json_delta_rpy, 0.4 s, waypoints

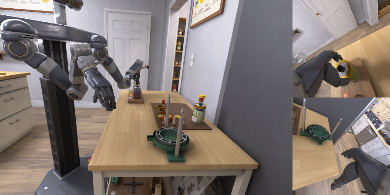R 475 -78 209, 0 0 -100, 100 0 0, 96, tips 15 -12 123, 21 106 124, 4 106 125, -13 107 122, -28 104 102. L 22 731 141, 0 0 -100, 80 -60 0, 64, tips 16 -9 125, 24 -87 126, 5 -87 125, -10 -40 62, -21 -39 56. Base. Camera 927 -436 406, -53 80 -28, 82 56 5

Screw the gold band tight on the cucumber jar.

{"right": {"position": {"x": -0.1, "y": 0.8, "z": 0.1}}, "left": {"position": {"x": -0.3, "y": -1.6, "z": -7.5}, "rotation": {"roll": -0.1, "pitch": 0.3, "yaw": -46.3}, "grip": 0.51, "thumb": {"thumb_x": 1.9, "thumb_y": -41.2, "thumb_z": -10.1}, "index": {"index_x": -1.8, "index_y": 22.0, "index_z": -3.0}, "middle": {"middle_x": 0.6, "middle_y": 23.1, "middle_z": -5.0}, "ring": {"ring_x": 0.0, "ring_y": -0.1, "ring_z": -3.9}, "little": {"little_x": 0.0, "little_y": 0.0, "little_z": -2.0}}, "base": {"forward": -0.1, "left": -0.1, "turn_left": 0.0}}
